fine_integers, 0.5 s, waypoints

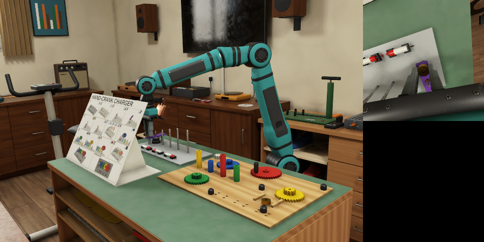R 703 -267 62, 0 0 -100, -2 -100 0, 23. Camera 1467 1043 446, -58 -79 -22, -80 60 -4
70251,-26691,6161,-31406,289,62,2328

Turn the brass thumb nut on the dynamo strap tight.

70259,-26678,6203,-31390,390,89,3828
